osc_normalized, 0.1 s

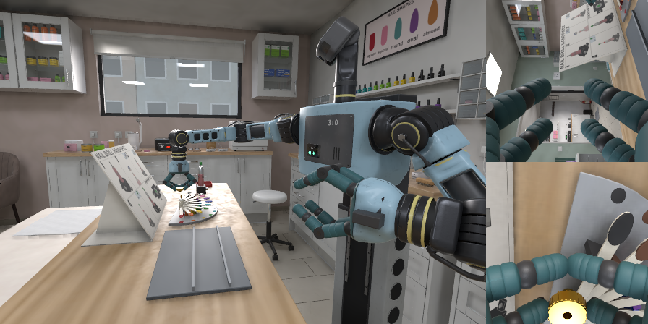R 454 -469 69, 0 -1 -100, -99 12 0, 0, tips 19 -6 108, 19 7 109, -19 20 109, -19 -19 109. L 392 262 229, 34 -94 0, 0 0 -100, 24, tips 19 20 131, 19 -20 131, -19 -20 131, -19 20 131. Base. Camera 658 582 336, -42 -90 -13, -91 42 1

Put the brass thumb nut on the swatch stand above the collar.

[0.008, 0.065, -0.002, 0.000, 0.000, 0.000, 1.00, 0.000, 0.008, 0.004, 0.000, 0.000, 0.000, 0.000, 0.000, 0.000, 0.000, 0.000, 0.000, 0.000, 0.000, 0.000, 0.000, 0.000, 0.000, 0.57, 0.000, 0.000, 0.000, 0.000, 0.000, 0.000, 0.000, 0.000, 0.000, 0.000, 0.000, 0.000, 0.000, 0.000, 0.000]
